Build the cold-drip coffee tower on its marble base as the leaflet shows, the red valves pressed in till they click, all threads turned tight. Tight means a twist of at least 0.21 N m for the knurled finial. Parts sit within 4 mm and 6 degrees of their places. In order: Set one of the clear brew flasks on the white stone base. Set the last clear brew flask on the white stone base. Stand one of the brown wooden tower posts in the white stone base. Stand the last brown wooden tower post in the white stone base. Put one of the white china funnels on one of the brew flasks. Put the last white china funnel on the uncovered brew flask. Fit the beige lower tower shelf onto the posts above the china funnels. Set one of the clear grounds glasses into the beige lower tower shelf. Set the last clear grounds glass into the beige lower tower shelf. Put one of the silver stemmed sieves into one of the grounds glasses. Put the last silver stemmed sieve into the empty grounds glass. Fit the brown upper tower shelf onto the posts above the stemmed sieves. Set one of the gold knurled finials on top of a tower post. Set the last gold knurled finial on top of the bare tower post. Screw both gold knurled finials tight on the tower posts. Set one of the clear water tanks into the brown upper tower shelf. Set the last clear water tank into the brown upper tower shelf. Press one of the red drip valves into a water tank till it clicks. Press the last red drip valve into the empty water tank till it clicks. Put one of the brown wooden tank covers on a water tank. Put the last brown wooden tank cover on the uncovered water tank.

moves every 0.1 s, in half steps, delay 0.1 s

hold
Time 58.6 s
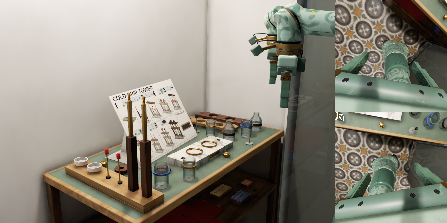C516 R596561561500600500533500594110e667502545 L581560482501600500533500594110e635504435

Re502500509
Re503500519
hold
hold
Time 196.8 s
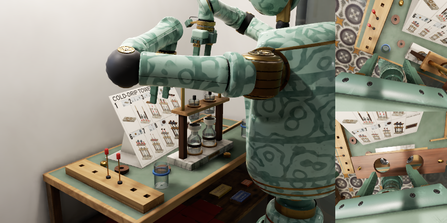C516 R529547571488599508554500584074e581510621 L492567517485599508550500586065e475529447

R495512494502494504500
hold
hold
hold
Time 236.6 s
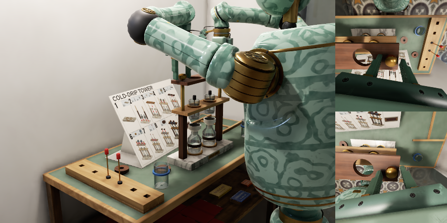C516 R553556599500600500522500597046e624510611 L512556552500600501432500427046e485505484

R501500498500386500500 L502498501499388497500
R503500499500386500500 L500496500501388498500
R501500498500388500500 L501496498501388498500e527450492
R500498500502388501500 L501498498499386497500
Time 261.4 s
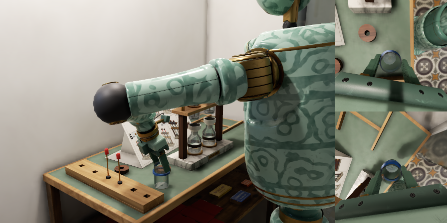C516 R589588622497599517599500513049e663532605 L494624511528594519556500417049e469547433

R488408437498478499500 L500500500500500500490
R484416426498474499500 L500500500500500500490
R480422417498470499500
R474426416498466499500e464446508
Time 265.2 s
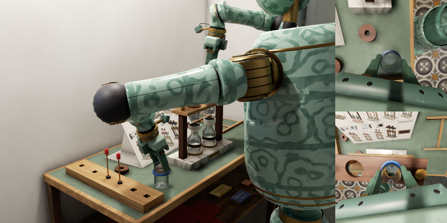C516 R540554586484598508543500590049e614513611 L494624511529594519556500417049e469547433

hold
hold
R500498500
R500492500 L500494500
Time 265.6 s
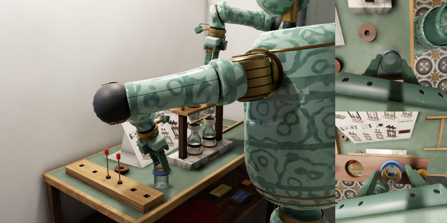C516 R540554586484598508543500590071e614513611 L494624511529594519556500417049e469547433

R500484500 L501484498
R503468499 L506468501
R505448498 L513450505500498500500
R517438507499502497500 L522432509500496500500
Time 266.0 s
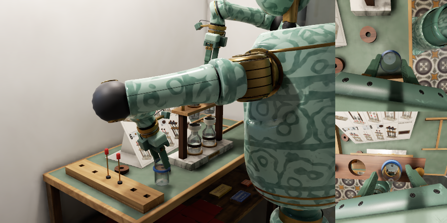C516 R540550586484598508543500590071e614511611 L495619511528594519556500417049e469546432

R535442520497504494500 L533416515500494500500
R554458535494506490500 L540406519500492500500
R565480543494508490500 L545404521500490500500e497444523
R573496550495510488500 L550406526497486501500
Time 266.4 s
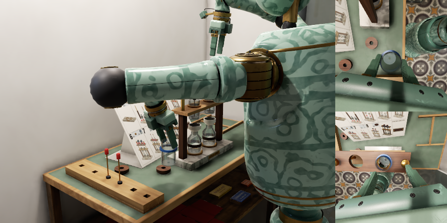C516 R548539591489599505546500589071e620505609 L501602515527594521560501420049e468538434

R579504557495510488500 L553410528497482501500
R581508565494512490500 L554412530497478501500
R578508570497514494500 L556414531500476500500
R573508576501514498500 L558416532497474501500
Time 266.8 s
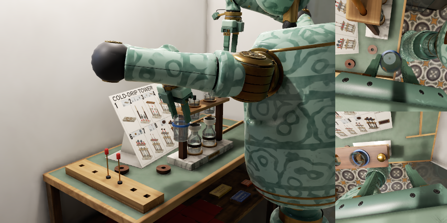C516 R564540603496600502553501585071e633507610 L512583521522595522571500430049e468525442

R567508580505514503500 L559416533497472501500
R560510579507512508500 L559416538497470501500
R551512576511512510500 L556418540498468499500
R539518568511512510500 L552418543498468499500e551410549
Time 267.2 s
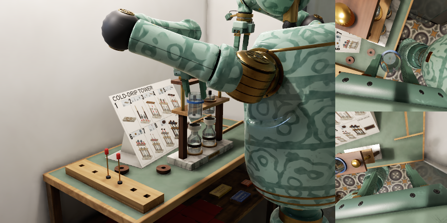C516 R578542620492600505560501580071e647514609 L524566528515596525584500446049e473508454

R528526558509510509500 L546416546500468500500e558412544
R521532542506506505500 L538416552500466500500e560424540
R510528523 L529418556501464498500
R502518510 L515424562503464499500
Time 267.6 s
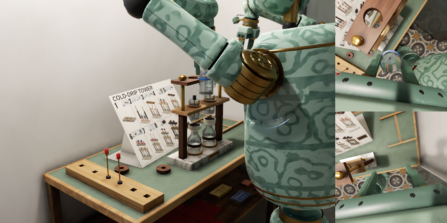C516 R583547631487599510565500576071e654522608 L533548538508596526595500469049e484490464

R499506502502500501500 L498430569505464498500
R498500499 L481444571507466499500
L466460570507470499500
L460480567509476500500
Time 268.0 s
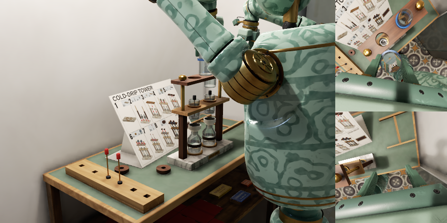C516 R583549632487598511565500576071e655523608 L531534555501595531600500497049e496481473

L461504561506480501500
L471518548506486501500
L483524527
L492518511
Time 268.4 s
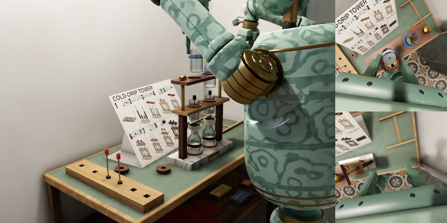C516 R583549632487598511565500576071e655523608 L525536565498594534600500508049e498483478

hold
hold
L501500498
hold
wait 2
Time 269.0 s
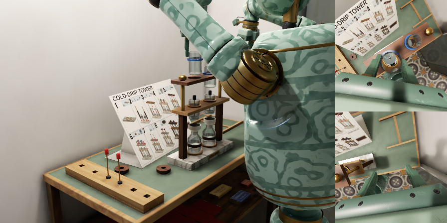C516 R583549632487598511565500576071e655523608 L525538566497594535600500507049e497485480

L501500498
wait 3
L500500500498500499500
L498502504
L498508504498500499500
L496512503498500499500
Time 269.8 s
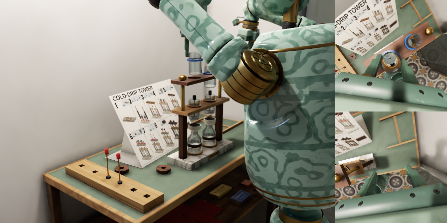C516 R583549632487598511565500576071e655523608 L525538566498594534600499507049e497485480

L497514501
L500512500
L501514498
L501520498
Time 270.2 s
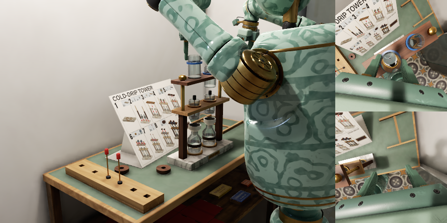C516 R583549632487598511565500576071e655523608 L524541567498594533600499507049e496486481

L500536500e497506505
L500548500
L500546500
L500538500
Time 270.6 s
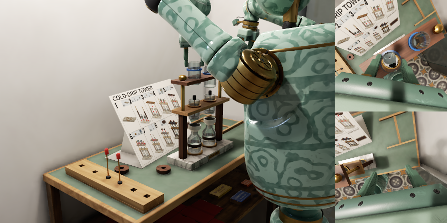C516 R583549632487598511565500576071e655523608 L524549567498594533600499507049e495488482

L501524498
L501512498
hold
L501504498498500499500
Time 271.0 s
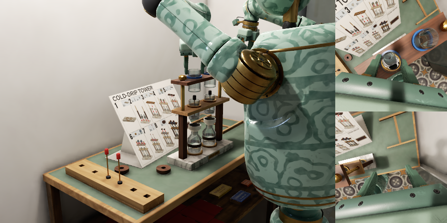C516 R583549632487598511565500576071e655523608 L524554567498594533600499507049e494490483

hold
hold
L500504500500500500522
hold
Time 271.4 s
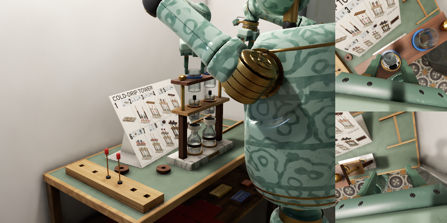C516 R583549632487598511565500576071e655523608 L524554567498594533600500507049e494490484

hold
L501498498
L501496498
L501486498
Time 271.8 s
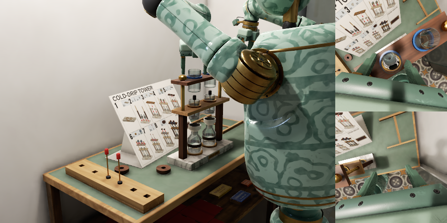C516 R583549632487598511565500576071e655523608 L524555567498594533600500507071e494490484

L501472498
L499448497
L494430490498498499500
L478436464492496498500
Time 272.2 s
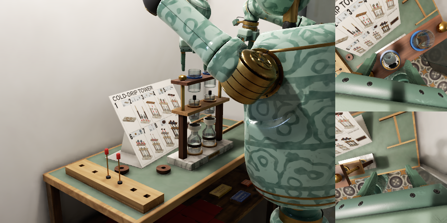C516 R583549632487598511565500576071e655523608 L524549567498594533600500507071e495489483

L461460437487496500469
L450502419485496499500
L445538415485494499500
L447562416483492498500e463514445
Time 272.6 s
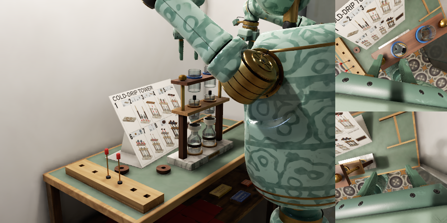C516 R583549632487598511565500576071e655523608 L517541556498597526600499510040e492485473

L448568419483494498500
L449570421487494500500
L447570425489494499500
L444570426492494498500
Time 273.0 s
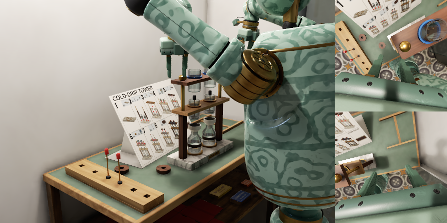C516 R583549632487598511565500576071e655523608 L506554539498599516599500515040e484490461

L442570429496494500500
L440570433499492502500
L439568436504492502500
L435568439508492502500
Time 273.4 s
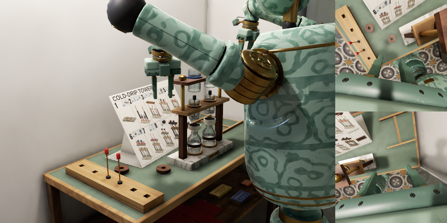C516 R583549632487598511565500576071e655523608 L493569524498599513598500520040e476499448

L431566442513492505500
L428564447519492507500
L427562453523492508500
L429560458527492509500e510566413
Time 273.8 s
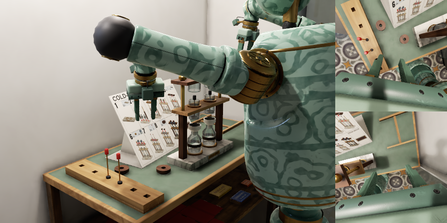C516 R583549632487598511565500576071e655523608 L479583512494597523597500525040e472513429

L431556464528492510500
L437552469527492509500
L444550473525492508500
L464540483517496507500
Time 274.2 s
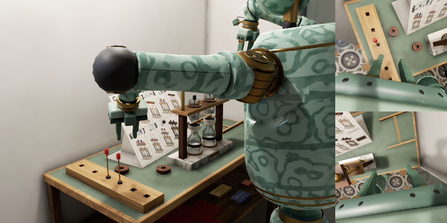C516 R583549631487598511565500576071e655523608 L463597504487590542595500531040e476529410

L483528493509498505500
L494512499
L498504499502498501500
hold
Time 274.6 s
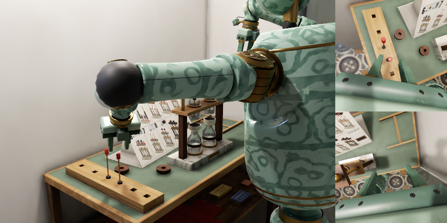C516 R583549632487598511565500576071e655523608 L459602503484587547595500532040e477532408

hold
hold
hold
L501498503
hold
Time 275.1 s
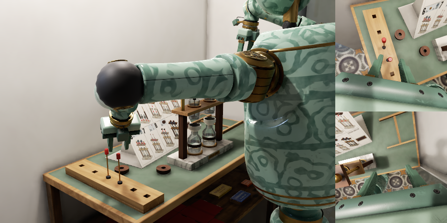C516 R583549632487598511565500576071e655523608 L459603503483586548594500533040e477532408

L499498502
hold
hold
hold
L500506500
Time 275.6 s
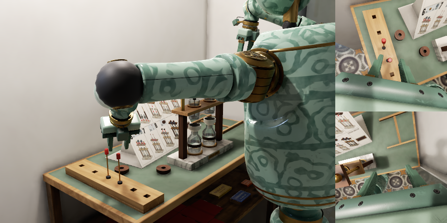C516 R583549632487598511565500576071e655523608 L459602503483586548594500533040e476532408

L500516500
L499530502e495518509
L498536504
L500530504500502500500
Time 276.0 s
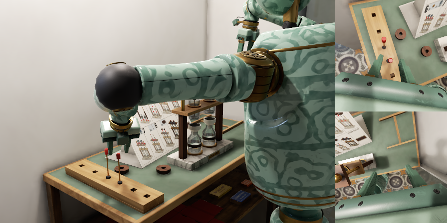C516 R583549632487598511565500576071e655523608 L459607503484587547594500533040e476533409

L498520504
L499512502
L500508500
hold
